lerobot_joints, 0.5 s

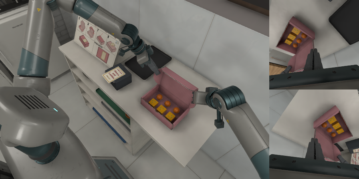R joints 101 50 -85 115 -88 68 28, 627 -149 160, 36 41 -84, -66 75 8, 2. L joints 138 31 -137 115 -67 29 26, 625 89 159, 36 -41 -83, 66 75 -9, 2. Torso joints 562. Camera 128 -266 819, 41 43 -80, 72 -69 0
{"right_j1.pos": 100.8, "right_j2.pos": 49.7, "right_j3.pos": -84.6, "right_j4.pos": 114.5, "right_j5.pos": -88.5, "right_j6.pos": 67.7, "right_j7.pos": 27.6, "right_grip.pos": 1, "left_j1.pos": 137.8, "left_j2.pos": 30.7, "left_j3.pos": -137.2, "left_j4.pos": 114.5, "left_j5.pos": -67.4, "left_j6.pos": 28.6, "left_j7.pos": 26.0, "left_grip.pos": 2, "t1.pos": 561.8}

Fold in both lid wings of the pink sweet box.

{"right_j1.pos": 109.4, "right_j2.pos": 33.1, "right_j3.pos": -92.2, "right_j4.pos": 113.4, "right_j5.pos": -97.2, "right_j6.pos": 88.0, "right_j7.pos": 81.5, "right_grip.pos": 0, "left_j1.pos": 146.2, "left_j2.pos": 6.0, "left_j3.pos": -143.6, "left_j4.pos": 110.2, "left_j5.pos": -65.8, "left_j6.pos": 38.4, "left_j7.pos": 78.0, "left_grip.pos": 0, "t1.pos": 561.0}
